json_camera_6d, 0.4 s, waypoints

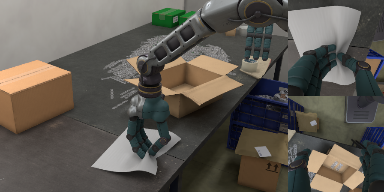R 518 -227 1668, -1 91 43, -28 41 -87, 202, tips 0 -119 232, 37 116 235, 0 116 235, -37 116 235. L 17 202 1414, -2 91 42, 89 21 -41, 2, tips 0 20 232, 37 -12 234, 0 -10 235, -37 -6 235. Camera 816, 1 -90 -43
{"right": {"position": [0.518, -0.227, 1.668], "rotation": [0.960, 0.129, -0.250, -0.281, 0.405, -0.870], "gripper": 0.202, "thumb": [0.000, -0.119, 0.232], "index": [0.037, 0.116, 0.235], "middle": [0.000, 0.116, 0.235], "ring": [-0.037, 0.116, 0.235]}, "left": {"position": [0.017, 0.202, 1.414], "rotation": [0.461, -0.369, 0.807, 0.887, 0.209, -0.411], "gripper": 0.002, "thumb": [0.000, 0.020, 0.232], "index": [0.037, -0.012, 0.234], "middle": [0.000, -0.010, 0.235], "ring": [-0.037, -0.006, 0.235]}}

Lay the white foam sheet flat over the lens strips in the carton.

{"right": {"position": [0.517, -0.227, 1.668], "rotation": [0.960, 0.129, -0.250, -0.281, 0.406, -0.870], "gripper": 0.202, "thumb": [0.000, -0.119, 0.232], "index": [0.037, 0.116, 0.235], "middle": [0.000, 0.116, 0.235], "ring": [-0.037, 0.116, 0.235]}, "left": {"position": [0.017, 0.175, 1.401], "rotation": [0.452, -0.368, 0.813, 0.892, 0.204, -0.403], "gripper": 0.002, "thumb": [0.000, 0.021, 0.232], "index": [0.037, -0.005, 0.234], "middle": [0.000, -0.009, 0.235], "ring": [-0.037, -0.005, 0.235]}}
